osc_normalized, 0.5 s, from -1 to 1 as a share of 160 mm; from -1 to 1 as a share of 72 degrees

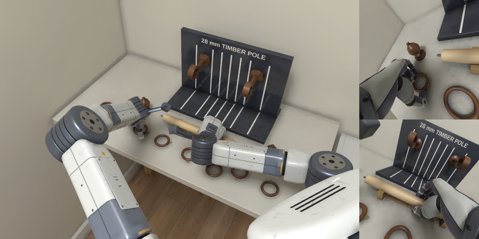R 667 156 36, 45 13 -88, 84 -39 37, 21, tips 15 30 124, 21 66 125, 4 66 125, -13 65 122, -28 66 109. L 698 388 1, 0 0 -100, -94 -34 0, 31, tips 15 -15 110, 16 -78 109, 6 -44 73, -10 -40 65, -21 -39 58. Base. Camera -92 166 866, 70 7 -71, 8 -100 -2

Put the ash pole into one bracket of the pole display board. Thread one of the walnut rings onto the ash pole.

[0.000, 0.000, 0.000, 0.000, 0.000, 0.000, 0.86, 0.000, 0.000, 0.000, 0.000, 0.000, 0.000, 0.003, -0.007, 0.000, 0.000, 0.000, 0.000, 0.000, 0.000, 0.000, 0.001, 0.002, 0.206, 0.000, 0.000, 0.000, 0.67, -0.002, -0.008, -0.004, -0.003, 0.009, -0.002, 0.000, -0.001, -0.015, 0.001, -0.006, -0.016, -0.002, -0.006, -0.015, 0.000, 0.000, 0.000]
